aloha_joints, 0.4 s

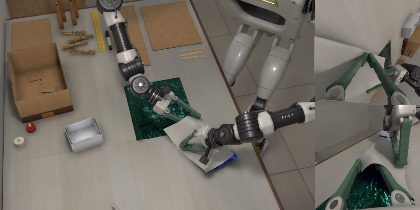R joints 117 32 -126 91 7 33 -116, 548 -12 39, -14 91 -39, 99 15 1, 39. L joints 98 24 -72 75 -56 6 -46, 655 10 17, 5 -71 -71, 4 -71 71, 0. Torso joints 331. Camera 1562 523 1422, -55 -38 -75, -55 84 -3
[1.707, 0.419, -1.260, 1.308, -0.977, 0.109, -0.794, 0.00, 2.034, 0.558, -2.195, 1.581, 0.119, 0.574, -2.030, 0.32, 0.331]

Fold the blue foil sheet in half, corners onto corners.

[1.705, 0.417, -1.262, 1.304, -0.976, 0.108, -0.796, 0.00, 2.038, 0.579, -2.205, 1.626, 0.117, 0.549, -2.046, 0.32, 0.331]
